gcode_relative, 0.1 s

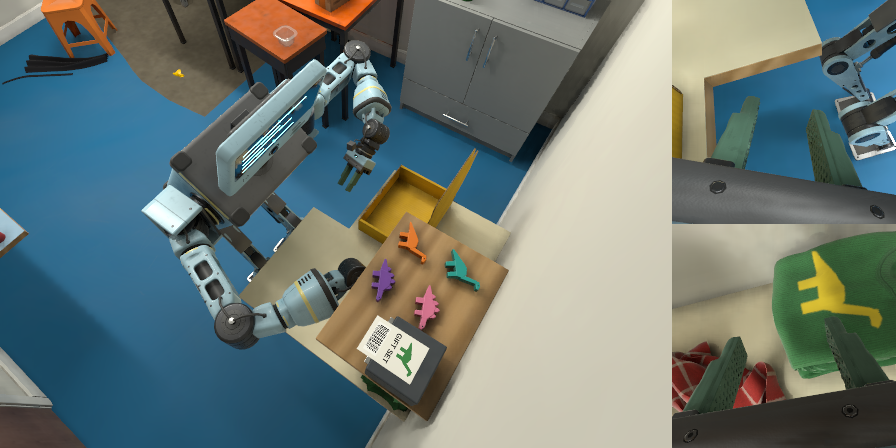R 710 -94 883, 74 1 -67, 0 -100 -1, 65. L 298 219 815, -5 -80 -60, -88 32 -35, 40. Base. Camera 742 -372 1936, -30 35 -89, 80 60 -3

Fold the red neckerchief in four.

T1 G91 G1 X-11.6 Y12.2 Z-0.3 A-0.1 B0.4 C0.0 S66.2
